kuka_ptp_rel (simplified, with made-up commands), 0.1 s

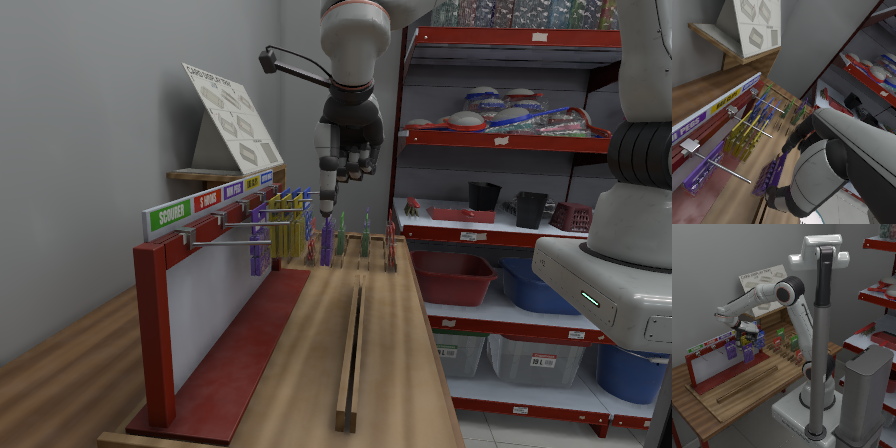R joints -15 17 105 -64 84 100, 592 0 240, 7 -1 -100, 0 -100 1, 43, tips 21 23 176, 21 109 178, 9 64 89, -14 61 79, -31 59 72. Torso joints 588. Base. Camera 518 644 356, 9 -97 -24, -99 -10 4

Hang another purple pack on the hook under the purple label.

PTP_REL {A1 -0.96, A2 1.36, A3 -2.12, A4 -0.12, A5 1.42, A6 -0.36}
GRIP(27.3)
